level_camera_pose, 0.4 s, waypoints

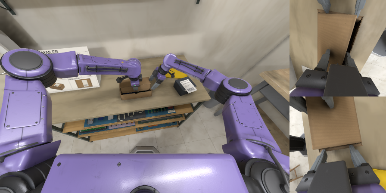R 55 565 479, -46 88 -7, -17 -1 99, 74. L -66 529 434, -5 96 27, 16 27 -95, 49. Base. Head 0 57. Camera 1495, 0 84 54, 100 0 0
R514641370454588493483499599074 L483632358495596527516527405049 B500500500 E500500

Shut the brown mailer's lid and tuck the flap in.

R514644370455589492483500598075 L483634359496597524516524404048 E501499
